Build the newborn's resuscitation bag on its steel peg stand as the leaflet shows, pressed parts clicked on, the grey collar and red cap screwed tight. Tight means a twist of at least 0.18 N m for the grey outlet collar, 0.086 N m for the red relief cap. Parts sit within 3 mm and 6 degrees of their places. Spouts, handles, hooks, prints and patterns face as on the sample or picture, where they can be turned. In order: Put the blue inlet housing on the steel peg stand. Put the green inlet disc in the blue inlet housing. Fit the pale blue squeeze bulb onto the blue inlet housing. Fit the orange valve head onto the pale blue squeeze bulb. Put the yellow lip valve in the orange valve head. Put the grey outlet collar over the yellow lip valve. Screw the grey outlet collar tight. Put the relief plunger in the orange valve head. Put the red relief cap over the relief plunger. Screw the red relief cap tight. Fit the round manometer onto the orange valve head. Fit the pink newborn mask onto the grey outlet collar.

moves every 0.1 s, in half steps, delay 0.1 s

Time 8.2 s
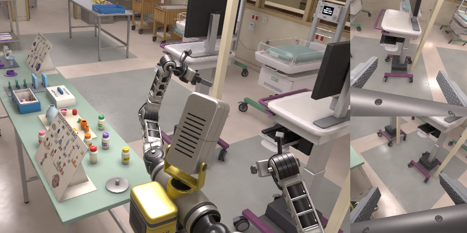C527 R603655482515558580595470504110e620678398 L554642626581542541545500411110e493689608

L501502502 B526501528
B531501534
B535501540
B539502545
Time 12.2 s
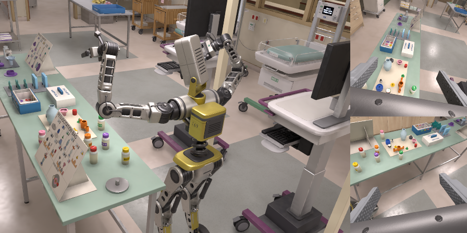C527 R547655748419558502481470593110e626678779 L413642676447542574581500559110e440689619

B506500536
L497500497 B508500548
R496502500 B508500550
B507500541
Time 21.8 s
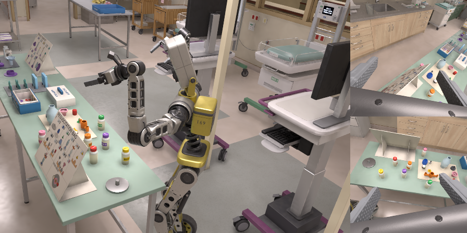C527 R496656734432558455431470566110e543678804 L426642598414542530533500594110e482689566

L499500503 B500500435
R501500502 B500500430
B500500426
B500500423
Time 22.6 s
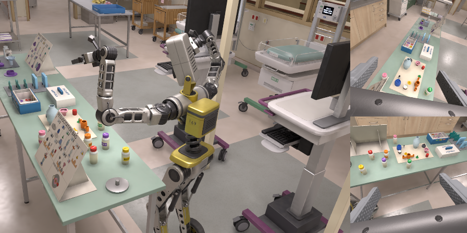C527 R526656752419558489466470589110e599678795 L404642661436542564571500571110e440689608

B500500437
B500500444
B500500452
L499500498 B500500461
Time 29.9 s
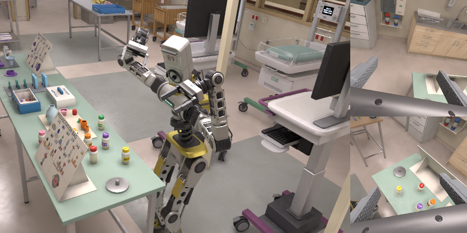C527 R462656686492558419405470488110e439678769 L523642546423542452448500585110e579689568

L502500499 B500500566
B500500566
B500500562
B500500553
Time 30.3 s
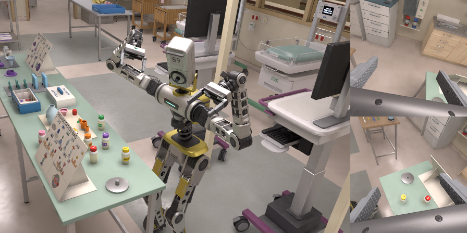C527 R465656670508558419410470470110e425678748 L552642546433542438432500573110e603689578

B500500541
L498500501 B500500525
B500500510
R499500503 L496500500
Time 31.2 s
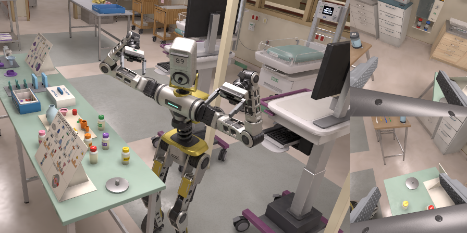C527 R466656666513558420412470464110e421678738 L561642547437542434427500569110e613689584

R500526500e500526500 L500526500e500526500
R500534500e499534498 L500534500e497534499
R500530500e499532498 L500530500e497532499
R500518500e501520497 L500518500e499518498
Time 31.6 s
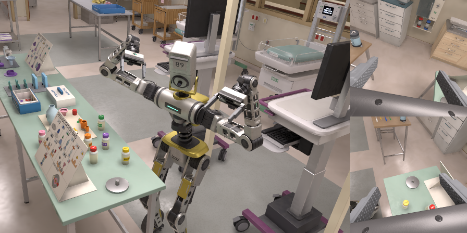C527 R466662666513558420412470464110e421685738 L561649547437542434427500569110e613696584

hold
hold
hold
hold
R484512503501508497500 L479512497498506496500
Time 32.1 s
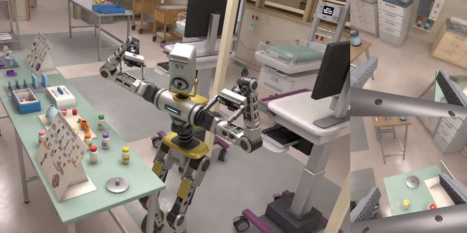C527 R466663666513558420412470464110e421686738 L561649547437542434427500569110e613696584

R464524508500518496500 L457524493498514490500
R443534511501526493500 L433538493497522484500
R432542514503532492500 L417550492494528483500
R428548516503536492500 L410560495494532483500
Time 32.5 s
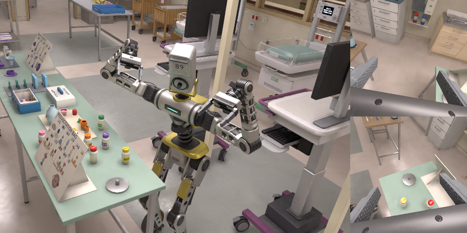C527 R457669668503558419406474478110e422692746 L550656545433546441437507577110e610699582

R425550515502536490500 L411564499496534482500
R426550516502536490500 L414568504497534484500
R426548516503536492500 L416572508499534487500
R427548518503536492500 L420576513499534489500
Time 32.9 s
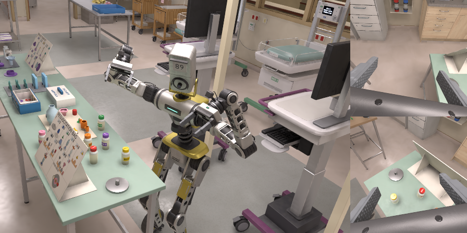C527 R441680671485560422402481504110e427701758 L530670545427554458460517590110e605704579

R427550518502536490500 L422578518500532491500
R427550518502536490500 L428580524501532493500
R427550518503536492500 L429582528502534495500
R429550517503538492500 L435582532503532497500
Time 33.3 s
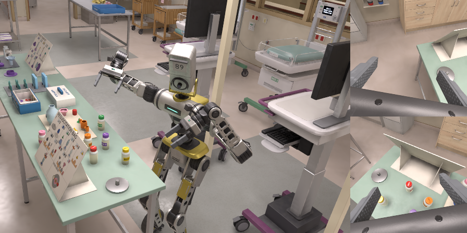C527 R424691675469563429406488531110e433705767 L513688550422559477485518597110e601711577

R430550519502538490500 L438582537505532497500
R430550519502536490500 L442584542506532499500
R428550520503536492500 L446586545507530501500
R430550519503536492500 L450584549508528503500
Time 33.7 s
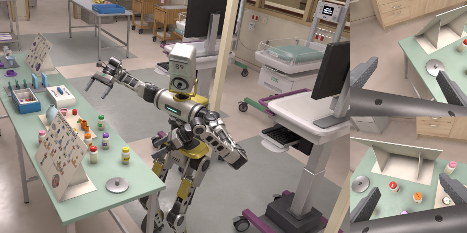C527 R408702679455568441417493556110e436706771 L500707558420560499510514598110e597719577

R432550520502536490500 L454582554511528506500
R430552521502536490500 L459582559512528508500
R430552521503536492500 L462582561512526508500
R432550520503536492500 L466580566513522509500
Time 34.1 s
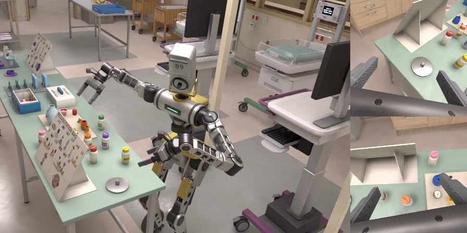C527 R392714683446572457435498576110e436706770 L490725570420556521530507595110e594730578

R432550520503536492500 L471574566514520511500
R435552521503536492500 L479560556513516509500
R435552521500538491500 L487542539510510507500
R435552521500536491500 L494522520506506504500
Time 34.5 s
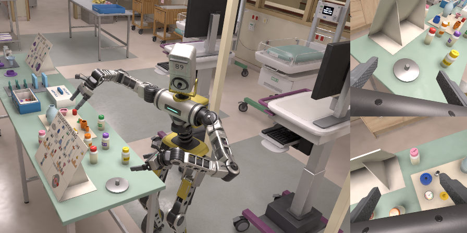C527 R377725688441577474459499591110e432706766 L484740583420547537543501590110e593740582

R439550519503534492500 L499506507
R449540514504528494500 L500500500500500500500
R465528510502520495500
R482514508501512497500
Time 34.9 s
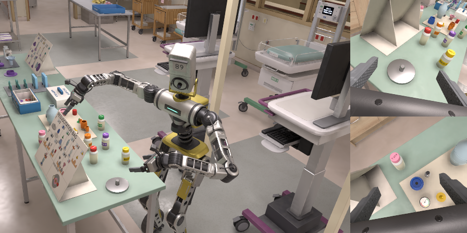C527 R365735691442581489481500598110e428708760 L483742585420545539544500590110e593740582

R495504503 L500498500
hold
hold
R501522502498500501462
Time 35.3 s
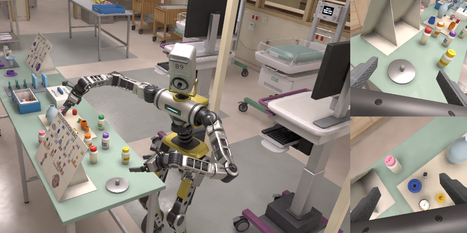C527 R364736692442581491485500599110e427708760 L483742585420545539544500590110e593740582

R497548503498502501500
R494576507501504502500
R494596507501506502500
R500602504500506500500
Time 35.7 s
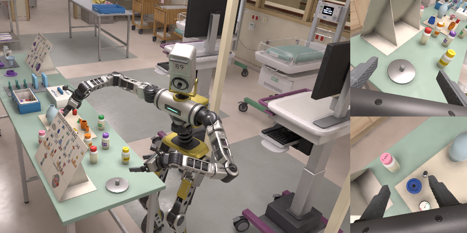C527 R363752693441580493488500599072e428709761 L483742585420545539544500590110e593740582

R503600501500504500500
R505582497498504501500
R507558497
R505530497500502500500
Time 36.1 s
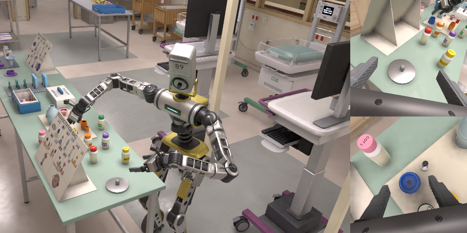C527 R364770693441580494491501600072e427711760 L483742585420545539544500590110e593740582

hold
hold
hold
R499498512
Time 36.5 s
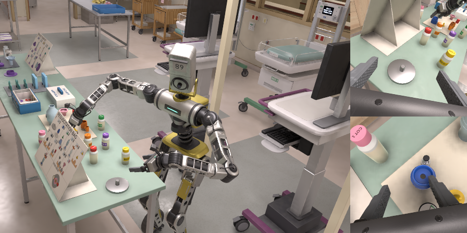C527 R364771693441580495492500600072e427711759 L483742585420545539544500590110e593740582

R498498525
R498500529
R499500527
R499500516
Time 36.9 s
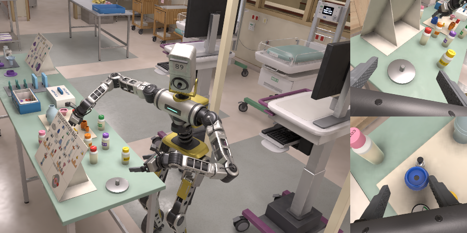C527 R363771698441580495492500600072e430709763 L483742585420545539544500590110e593740582

hold
hold
R492518506
R482536508
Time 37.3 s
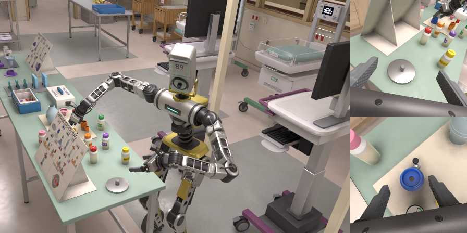C527 R363771699441580495491500600072e430709763 L483742585420545539544500590110e593740582

R478544506
R478542501
R483536501
R488526499
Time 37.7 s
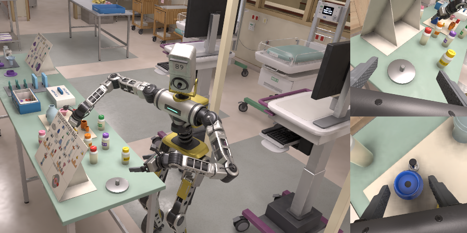C527 R358782700441580495491500600072e428712760 L483742585420545539544500590110e593740582

R493512499
hold
R500500500
hold
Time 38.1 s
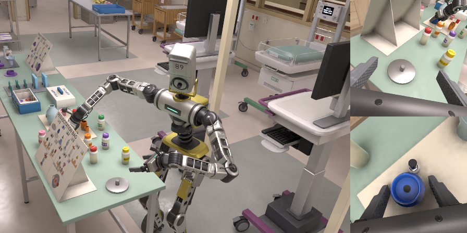C527 R357783700441580495492500600072e427713759 L483742585420545539544500590110e593740582

R500500500500500500460
R500500500500500500460
R500500500500500500460
R500500500500500500490
R500500500500500500490
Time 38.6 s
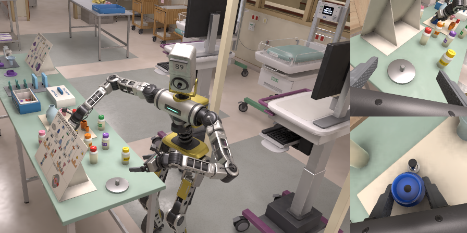C527 R357783700441580495492500600051e427713759 L483742585420545539544500590110e593740582

R500500500500500500490
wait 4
R500476500500498500500
R505450496500494500500
R525432482500486500500
R548426465500476500500
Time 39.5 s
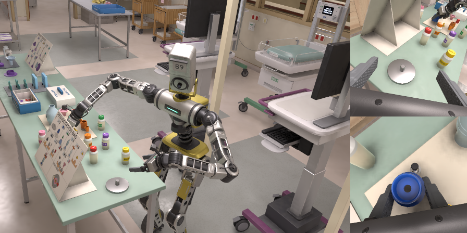C527 R360774699441580491486500599051e429710762 L483742585420545539544500590110e593740582

R563426456502470499500
R571432450502470499500
R575442443500470500500
R579452437500470500500
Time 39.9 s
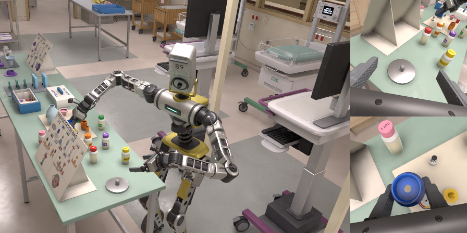C527 R375759688444580479464500593051e432707766 L483742585420545539544500590110e593740582

R581464432500470500500
R582474429499470498500
R582480425499470498500
R583486422500470500500
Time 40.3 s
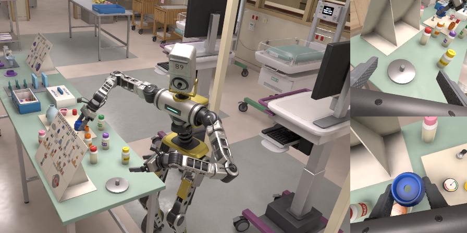C527 R393752672451580467444500583051e429708762 L483742585420545539544500590110e593740582

R583494422500470500500
R580496421499470498500e466514445
R580500421499470498500e467512438
R580504421500470500500e467516434
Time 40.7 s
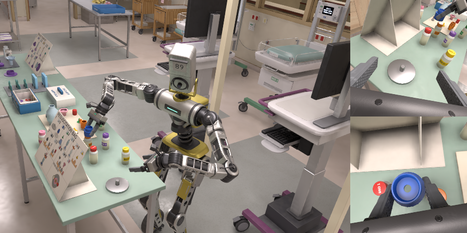C527 R412751655460581456426500567051e422712750 L483742585420545539544500590110e593740582

R580510421500470500500
R580512421500470500500
R580516421500470500500
R579520422500470500500
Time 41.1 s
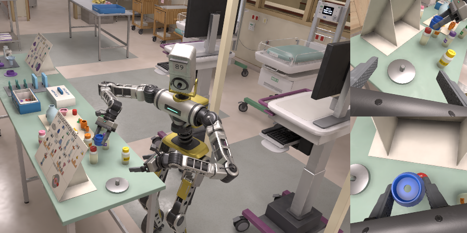C527 R430754637471581449413499549051e416717731 L483742585420545539544500590110e593740582

R578526425499470498500
R578528425499470498500e501524416
R578532425498470501500e505520416
R574534426498470501500
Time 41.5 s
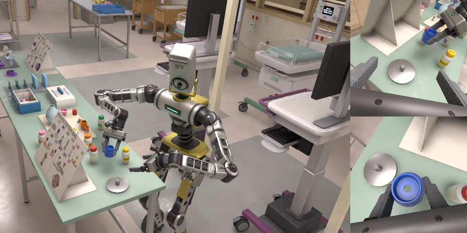C527 R447760621484581443404500527051e417723712 L483742585420545539544500590110e593740582

R562532439500474500500
R551528452499480498500
R535520466499486498500
R519512480500492500500
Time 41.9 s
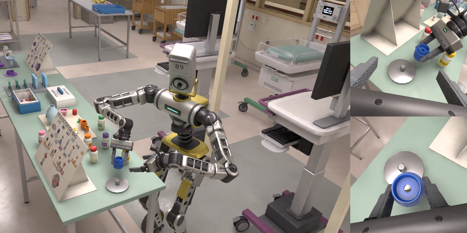C527 R459767609493581441401500512051e420727700 L483742585420545539544500590110e593740582

R510506489500494500500
R506504495
R504502498
hold
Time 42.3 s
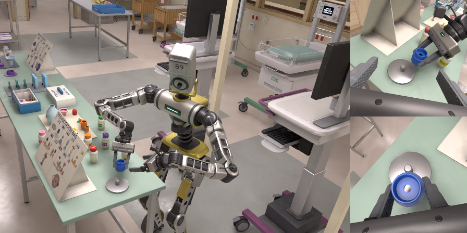C527 R461768608495581441400500509051e420728698 L483742585420545539544500590110e593740582

hold
R497506479
R493512455
R492520440
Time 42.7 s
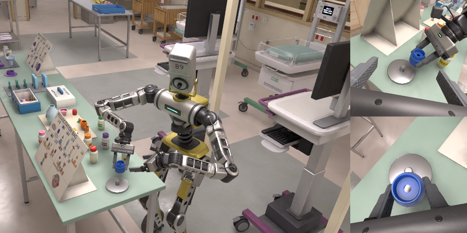C527 R460769603495581441400500509051e422729694 L483742585420545539544500590110e593740582

R492528440
R495536460498500501500
R498538486
R499532498
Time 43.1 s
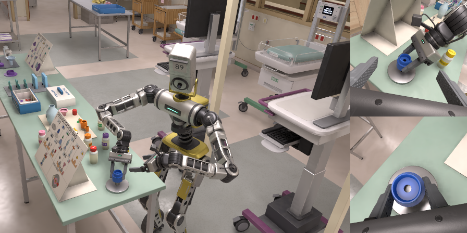C527 R459777594495581441400500509051e425732689 L483742585420545539544500590110e593740582

R500526500e503506501
R500526500
R500522500
hold
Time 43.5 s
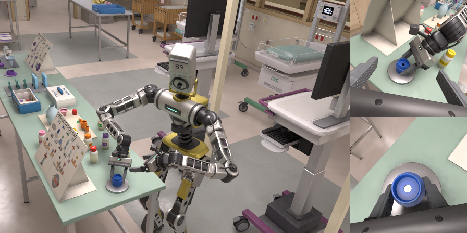C527 R459782594495580441400500509051e426734689 L483742585420545539544500590110e593740582

R500504500
hold
hold
R500502500500500500519
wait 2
